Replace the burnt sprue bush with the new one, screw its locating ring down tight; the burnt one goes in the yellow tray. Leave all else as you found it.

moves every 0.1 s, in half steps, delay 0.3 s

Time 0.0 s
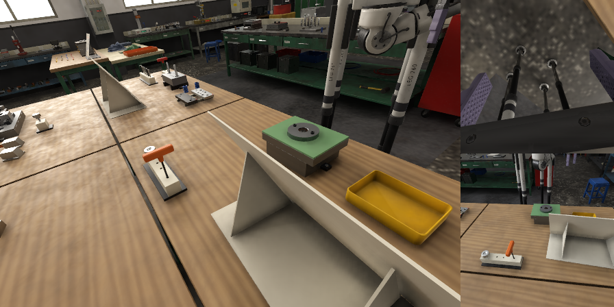C534 R639537408494600493400493495110e712511460

hold
B502498498
B507493493
B514485486
B521477479
B526471474
B531466469
B534462466
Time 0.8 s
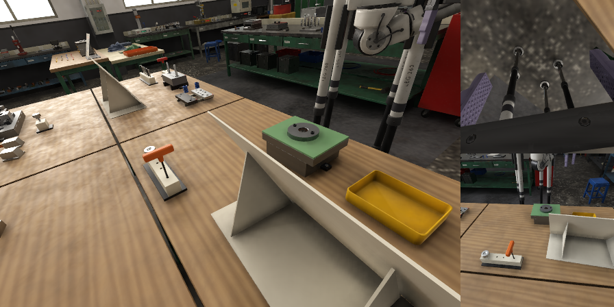C534 R630537408493600494400493497110e707511458

B536460463
B536459462
B536460463
B534462465
B531466468
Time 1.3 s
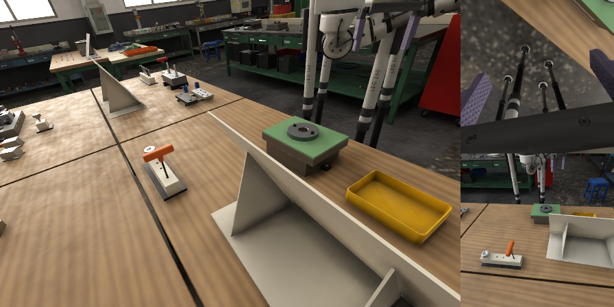C534 R588537409493600495401493510110e673511450

B527471473
B522477479
B515483485
B508491491
hold
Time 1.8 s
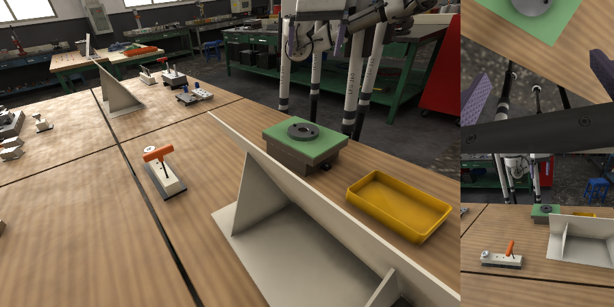C534 R549537415493600495403494522110e636511446

hold
hold
hold
hold
hold
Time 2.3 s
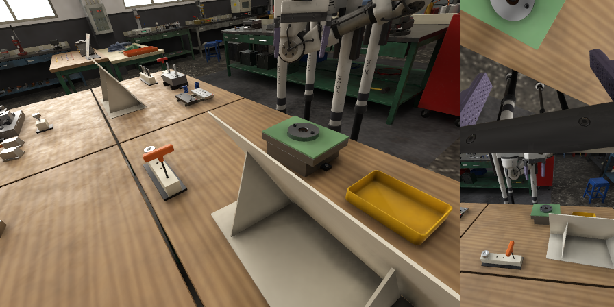C534 R543537417492600496403493524110e627511445

hold
R483494491500486500460
R460490479502470501460e465476469
R430496463504454501460e440484433
R408506451504440501460e420486416
R396512446504430501460e407488414
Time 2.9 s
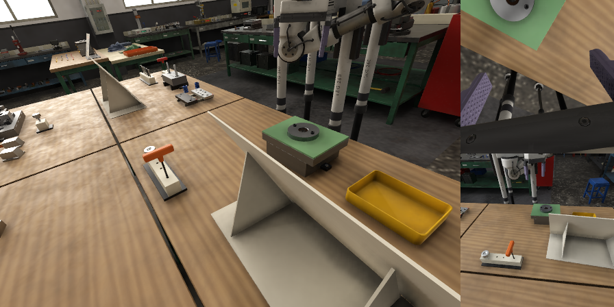C534 R541536416492600495402493520110e626509445

R391516445504426501467e400502413
R391520443504426501500e395504423
R390524442504426501500e394504434
R390526442502424501500e395494451
R390528442502424501500e395490463
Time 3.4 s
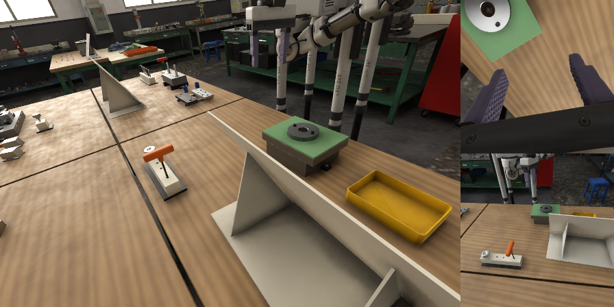C534 R517538403494600497407494464061e605506424

R392528441501426502500e390512461
R393532443500426500500e387518466
R393536443502426499500e385512479
R393536443500424500500e381510488
R395540442500424500500e379516495
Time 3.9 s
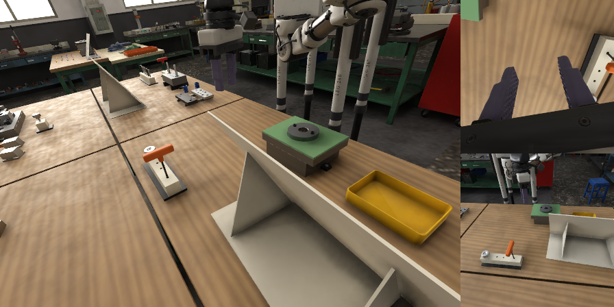C534 R488545388497600498451497413045e576506410

R397544444501426502500e381524501
R405552448501430502500e385534506
R415556455498434501500e393538512
R440552468498448501500e422534511
R467544481498464501500
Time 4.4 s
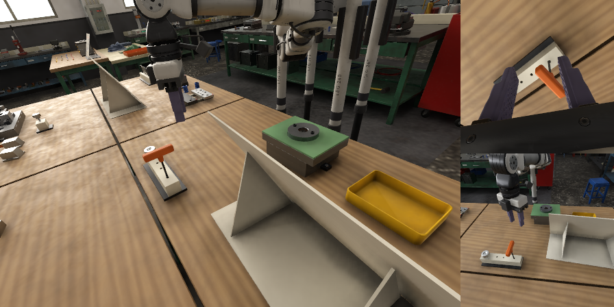C534 R460556373499600500519500402045e543511407

R489526491498480501500
hold
hold
hold
R492512509500502500491
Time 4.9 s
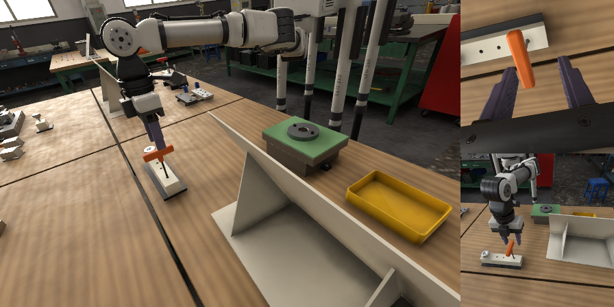C534 R446568366500600500557500418045e525519409

R486524517499504498500
R483530520499504496500
R486532517499504498500
R493540511
R501548502
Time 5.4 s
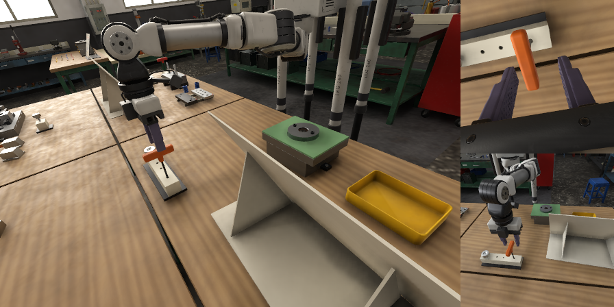C534 R445570368501600499556499417045e525520409

R502554499e504516493
R502556499
R500548500
R502542499
R500522500
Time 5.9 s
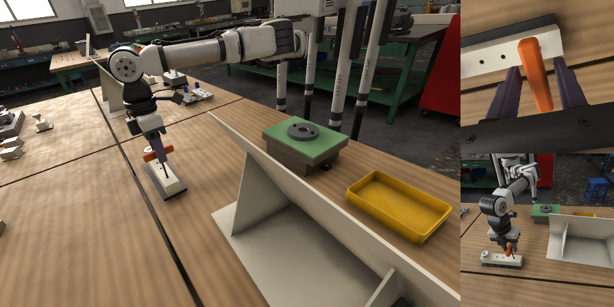C534 R443580370502600499555498416036e525525407

R500508500
hold
hold
R500500500500500500464
hold
